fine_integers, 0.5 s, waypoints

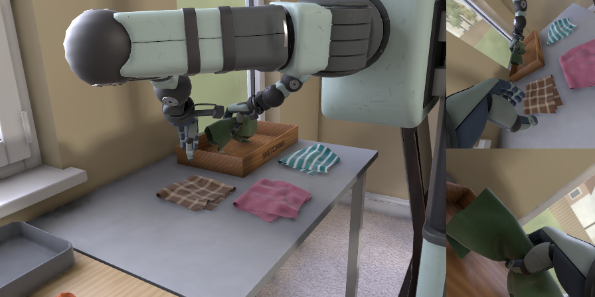R 623 -349 821, 41 -1 -91, 91 1 41, 17, tips 14 21 106, 18 51 106, 3 50 105, -11 47 103. L 428 94 912, 5 -8 -100, -53 84 -9, 40, tips 12 -13 104, 18 -66 105, 3 -65 106, -10 -66 102. Base. Camera -142 781 1223, 54 -77 -33, -83 -56 -4
62309,-34929,82145,19757,19933,4141,1677,1353,2115,10560,1767,5112,10584,347,4992,10491,-1143,4715,10306,42774,9431,91200,-8716,29914,-1389,3988,1215,-1306,10449,1758,-6569,10515,339,-6540,10555,-1040,-6621,10222,0,0,0

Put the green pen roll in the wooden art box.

56982,-35171,78830,20406,20383,3161,184,1319,3531,10227,1729,4331,10339,394,4826,10428,-1052,4448,10198,42767,9437,91204,-8720,29920,-1393,3994,1224,-1291,10450,1754,-6575,10512,343,-6546,10551,-1037,-6656,10221,8,-19,-1
